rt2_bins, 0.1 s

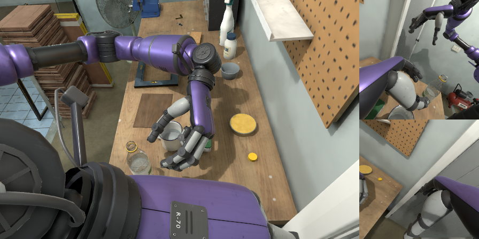R 761 -76 301, 0 0 -100, 100 0 0, 168, tips 26 -18 216, 37 182 218, 7 183 219, -22 184 213, -49 181 180. L 644 212 129, -75 -44 -50, -51 86 1, 81, tips 26 -28 217, 41 -135 219, 11 -135 219, -18 -71 115, -38 -69 104. Camera 747 -153 724, -6 63 -78, 100 1 -7

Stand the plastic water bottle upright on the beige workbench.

0 128 128 128 128 128 128 0 128 128 128 128 128 128 128 128 128 128 128 128 128 128 128 137 133 139 127 127 135 132 128 128 128 128 128 128 128 128 128 128 128 128 128 128 128
